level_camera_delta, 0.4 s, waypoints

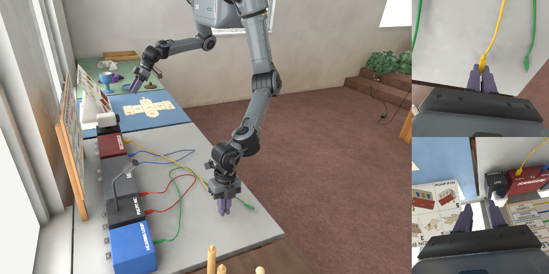R -367 470 1327, -49 81 -33, 49 -6 -87, 38. L 73 648 657, 2 100 -8, 92 1 40, 10. Base. Camera 699, 1 49 87, 100 -2 0

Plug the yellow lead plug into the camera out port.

R530520446482493496500 L444463554497525517490
